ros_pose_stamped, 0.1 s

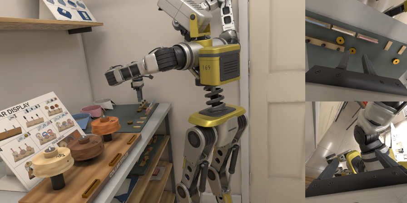R 176 -161 393, -72 -24 -65, -69 19 70, 110. L 477 125 98, -1 1 -100, -73 69 1, 37. Base. Camera -804 872 467, 81 -53 -26, -57 -82 -11
right_pose: {position: {x: 0.1758, y: -0.1606, z: 0.3926}, orientation: {x: 0.613, y: -0.668, z: -0.171, w: 0.385}}
right_gripper: {position: 0.1100}
left_pose: {position: {x: 0.4766, y: 0.1246, z: 0.0984}, orientation: {x: 0.397, y: -0.918, z: -0.005, w: 0.002}}
left_gripper: {position: 0.0368}
base: {forward: 0.0000, left: 0.0000, turn_left: 0.000}

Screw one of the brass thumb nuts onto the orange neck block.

right_pose: {position: {x: 0.1759, y: -0.1607, z: 0.3926}, orientation: {x: 0.613, y: -0.668, z: -0.171, w: 0.385}}
left_pose: {position: {x: 0.5051, y: 0.0858, z: 0.0856}, orientation: {x: 0.379, y: -0.925, z: -0.001, w: 0.000}}
